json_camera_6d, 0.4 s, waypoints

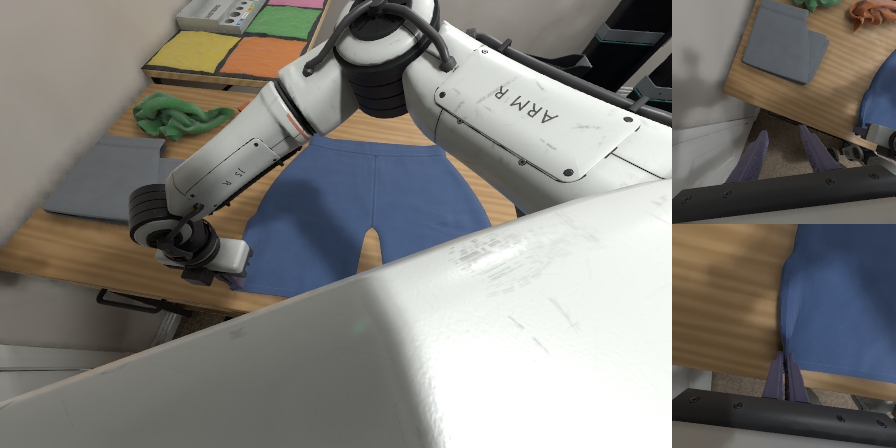R -207 120 521, 0 50 87, 99 11 -6, 4. L -492 16 288, -6 34 94, 94 -30 17, 58. Base. Head -20 60. Camera 1326, 0 -50 -87
{"right": {"position": [-0.207, 0.120, 0.521], "rotation": [0.126, -0.861, 0.493, 0.992, 0.109, -0.063], "gripper": 0.004}, "left": {"position": [-0.492, 0.016, 0.288], "rotation": [-0.338, -0.890, 0.306, 0.939, -0.299, 0.169], "gripper": 0.058}, "base": [0.000, 0.000, 0.000], "head": [-0.351, 1.052]}

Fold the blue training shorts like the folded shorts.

{"right": {"position": [-0.202, 0.121, 0.523], "rotation": [0.124, -0.861, 0.493, 0.992, 0.107, -0.063], "gripper": 0.006}, "left": {"position": [-0.492, 0.016, 0.288], "rotation": [-0.338, -0.890, 0.307, 0.939, -0.299, 0.169], "gripper": 0.058}, "base": [0.000, 0.000, 0.000], "head": [-0.351, 1.052]}
